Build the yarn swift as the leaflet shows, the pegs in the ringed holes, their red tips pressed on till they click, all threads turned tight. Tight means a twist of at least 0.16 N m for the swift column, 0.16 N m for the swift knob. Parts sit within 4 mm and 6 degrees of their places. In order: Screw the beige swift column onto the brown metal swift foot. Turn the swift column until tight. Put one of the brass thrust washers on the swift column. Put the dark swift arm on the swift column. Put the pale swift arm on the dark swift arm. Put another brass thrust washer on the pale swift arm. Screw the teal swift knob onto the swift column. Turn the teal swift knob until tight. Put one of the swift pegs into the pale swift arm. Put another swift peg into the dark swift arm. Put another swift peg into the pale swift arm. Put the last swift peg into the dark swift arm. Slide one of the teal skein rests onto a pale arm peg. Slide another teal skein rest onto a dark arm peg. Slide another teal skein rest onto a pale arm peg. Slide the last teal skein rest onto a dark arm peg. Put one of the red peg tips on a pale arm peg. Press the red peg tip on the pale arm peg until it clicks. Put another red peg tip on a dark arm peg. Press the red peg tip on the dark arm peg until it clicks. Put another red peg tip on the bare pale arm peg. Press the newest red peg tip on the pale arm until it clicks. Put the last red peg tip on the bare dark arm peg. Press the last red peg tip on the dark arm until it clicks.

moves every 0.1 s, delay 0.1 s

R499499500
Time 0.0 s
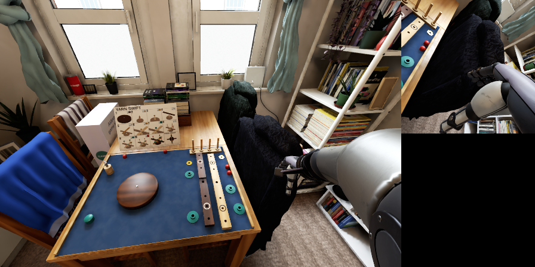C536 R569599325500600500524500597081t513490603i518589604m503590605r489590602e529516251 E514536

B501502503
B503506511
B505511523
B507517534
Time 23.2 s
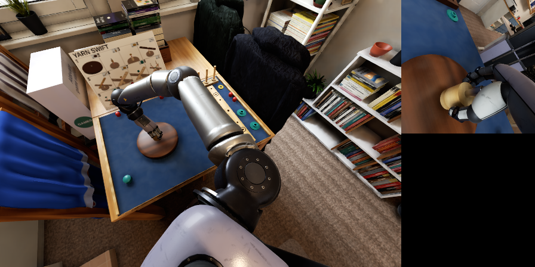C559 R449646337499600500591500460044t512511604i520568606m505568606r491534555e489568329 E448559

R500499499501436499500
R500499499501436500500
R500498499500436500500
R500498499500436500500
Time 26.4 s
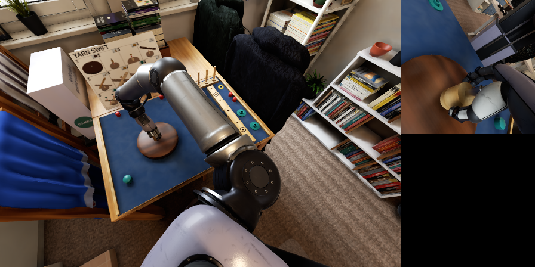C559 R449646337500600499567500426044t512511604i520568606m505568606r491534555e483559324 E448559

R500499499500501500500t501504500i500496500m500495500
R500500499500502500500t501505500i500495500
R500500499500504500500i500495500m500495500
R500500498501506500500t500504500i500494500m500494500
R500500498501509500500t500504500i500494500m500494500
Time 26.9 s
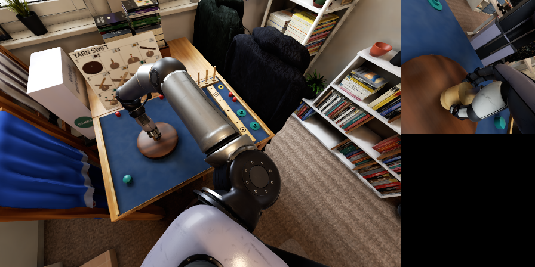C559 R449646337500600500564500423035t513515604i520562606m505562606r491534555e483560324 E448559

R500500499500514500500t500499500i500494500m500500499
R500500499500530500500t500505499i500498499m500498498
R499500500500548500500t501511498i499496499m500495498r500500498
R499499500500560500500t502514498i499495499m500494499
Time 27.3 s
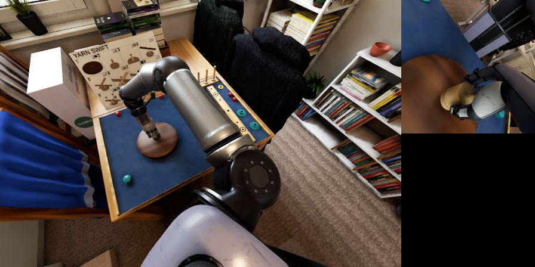C559 R449646337500600500535500406033t512516604i520561606m506561605r491534555e488559327 E448559

R500498499500563500500t502510499i499495499r500500498
R500499499500564500500t502510498i499494498r500500498
R500499499500564500500t502511498i499493498m499493498r500500498
R500499499500564501500t502513497i499492498m499493498r500500498e540477504
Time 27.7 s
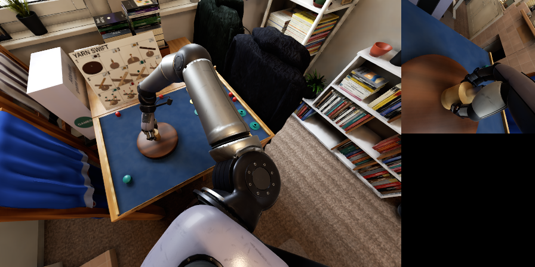C559 R448646337500600500466500406032t513517604i520561605m506561605r491534552e503553332 E448559

R500498499500564501500r500500498
R500498499500564500500r500500498
R500498499500564500500r500500498
R500498499500564500500
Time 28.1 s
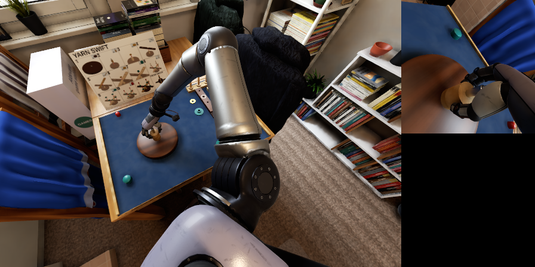C559 R448646337500600500408500460032t513517604i521560605m505561605r491534550e515546332 E448559

R500498499500564500500r500501498
R500498499500564500500e512508504
R500499499501564500500
R500498500501564500500
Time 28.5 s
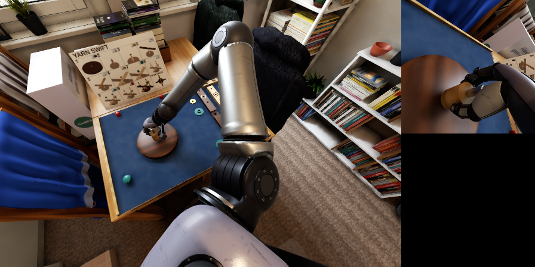C559 R448646336500600499413500549031t512517604i521560605m505561605r491535548e519547333 E448559

R500498499501563499500r500501499
R500498499501563500500
R500498499501564500500
R500498499501564500500e458512493
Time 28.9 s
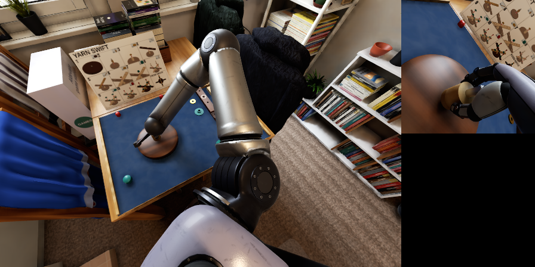C559 R448646337500600499465501594031t513517604i521560605m505561605r491536547e507550332 E448559

R500498499500564499500
R500498499500564499500
R500498498500564500500
R500498498501564500500
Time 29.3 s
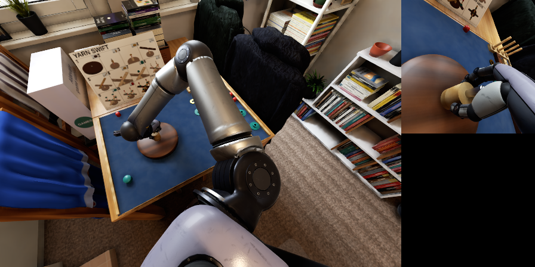C559 R449647337500600499544501590031t513516604i521560605m505560605r491536547e494556329 E448559

R500498498500564500500
R500498498500563499500
R500498498500563500500
R500498498500563500500
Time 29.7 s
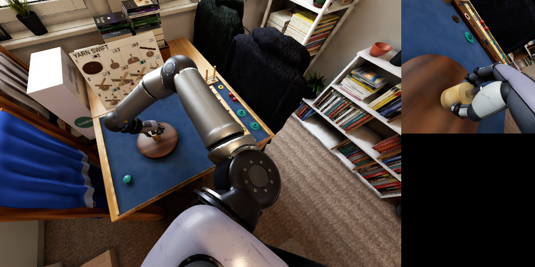C559 R449647337500600500598500521031t513516604i521560605m505560605r491536547e488563327 E448559

R500498498500564500500
R500498499500564500500
R500498499500564500500
R500498499500564500500
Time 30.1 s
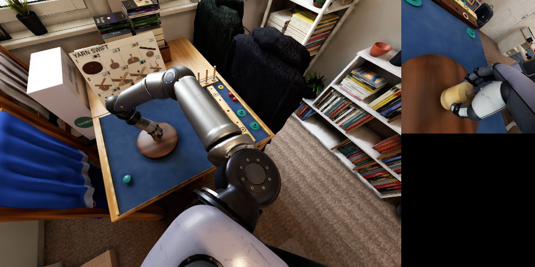C559 R449647337500600500588500452031t513516604i521560605m505560605r491536547e490569329 E448559

R500498499500564500500
R500498499500564500500
R500498499500564500500
R500498499500564500500
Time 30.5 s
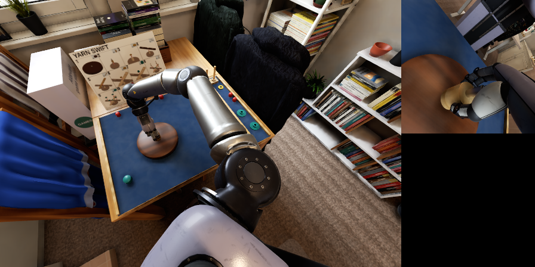C559 R448647337500600500526500403031t513517604i521560605m505561605r491536547e502570334 E448559

R500498499500562500500
R500498499500553500500
R500498499500541501500
R500498499500524501500
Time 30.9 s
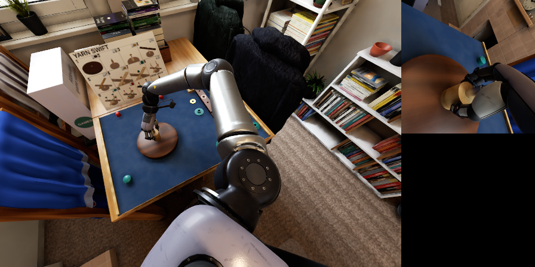C559 R448647337500600500450500414031t513517604i521560605m505561605r491536547e518568337 E448559

hold
hold
hold
hold
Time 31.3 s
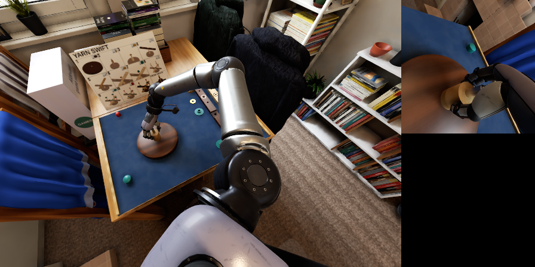C559 R448647337500600500442499418031t513517604i521560605m505561605r491536547e521567337 E448559

hold
R500497499
R500496499
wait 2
Rt500507499i499496499m501497499
R500497499500498500500t499500500i500499500m500499500
R500497499500494500500t500498500i500502500m500501500
R501497499500487500500t500497500i500503500m499503500
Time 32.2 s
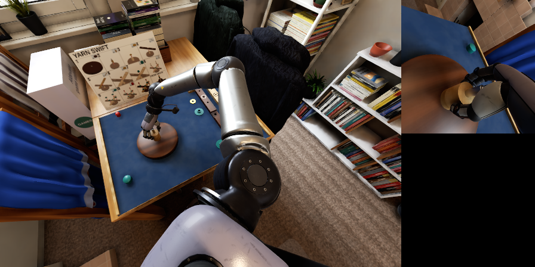C559 R448646337500600500443499418033t513516604i521561605m505561606r491536547e520567337 E448559

R501499499501469500500t500496500i500504500m500504500
R501500499501452499500t500496500i500505500m500506500r500499502
R499500499500440499500m500504500r500498505
R499500498500436499500t500499500i499502500m500502500r500498506
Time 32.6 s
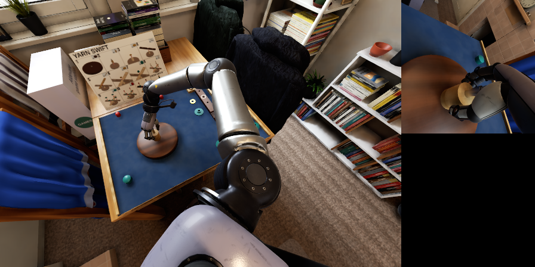C559 R448646337500600500483500402042t513512604i521566605m505567606r491536548e508569336 E448559

R499499498500436500500i499501500r500499505
R500499498500436500500r500500504
R501499499500436499500
R501500499501435499500r500500502
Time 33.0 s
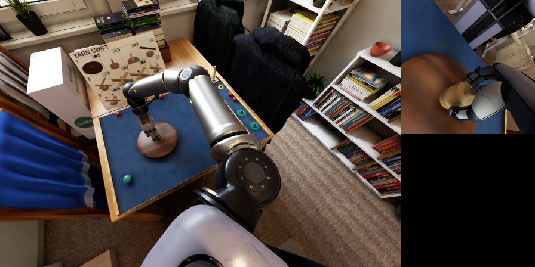C559 R448646337499600500559500419044t513511604i520567605m505568606r491534554e493570331 E448559

R500499499501435499500m501500500
R500499498500435500500
R500499499500436500500
R500499499500436500500
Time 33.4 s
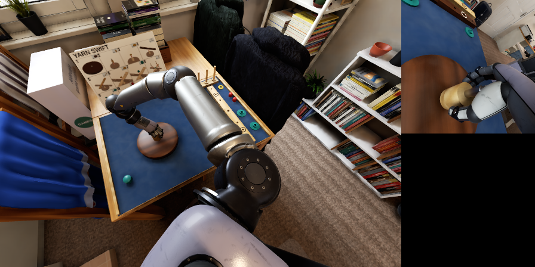C559 R449646337500600499599500488044t513511604i520567605m506568606r491534556e488566328 E448559

R500499499501436500500
R500499498501436500500
R500499498500436500500
R500499498500436500500
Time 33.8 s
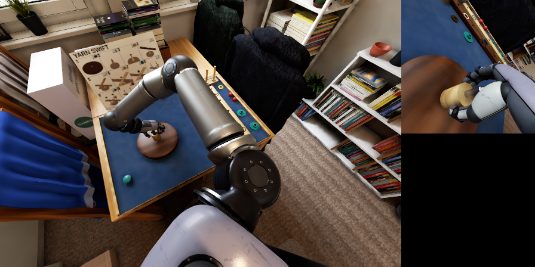C559 R448646337500600500570500572044t513511604i520567605m506568606r491534556e491558329 E448559

R500499499500436500500e529483508
R500499499500436500500
R500498499500436500500
R500498498500436500500
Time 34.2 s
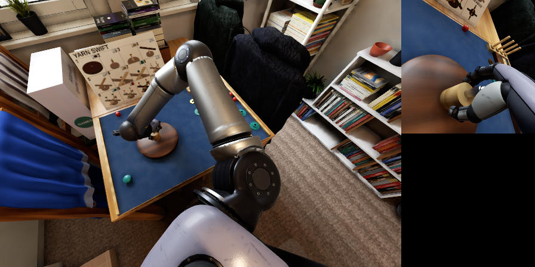C559 R448646337500600499506501600044t513511604i520567605m506568606r491534556e503552332 E448559

R500499498500436501500
R500499498500436501500e546495505
R500499499500436501500
R500499499500436500500
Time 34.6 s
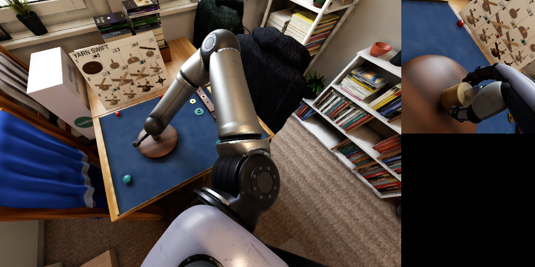C559 R448646336500600499432501573044t513511604i520567605m506568606r491534556e518549333 E448559

R500499500501436500500
R500499501500437501500
R500499501500436501500
R500499500500436500500
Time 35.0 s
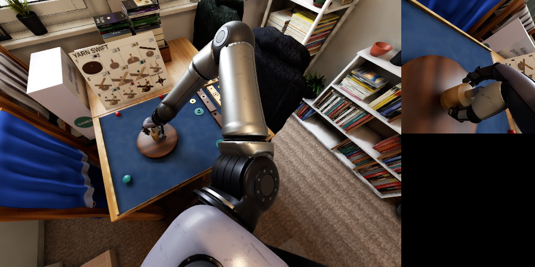C559 R448646337500600500400500501044t513511604i520567605m506568606r491534556e517545332 E448559

R501499499500436499500e469510500
R500499499499436499500
R500499498499436499500
R500499498499436500500
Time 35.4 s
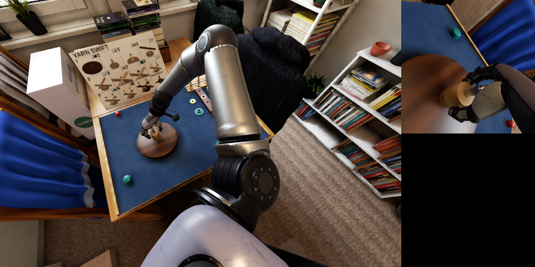C559 R448646337500600500439500421044t513511604i520567605m506568606r491534556e506550332 E448559

R500499498500436500500
R500499498500436500500e457519488
R500499498500437499500
R500499498500438499500
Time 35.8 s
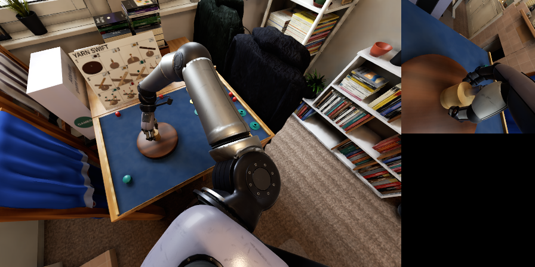C559 R448646337499600500515500401044t513511604i520567605m506568606r491534556e491557328 E448559

R500499498500447499500
R500499498500459499500
R500499499500476500500
hold
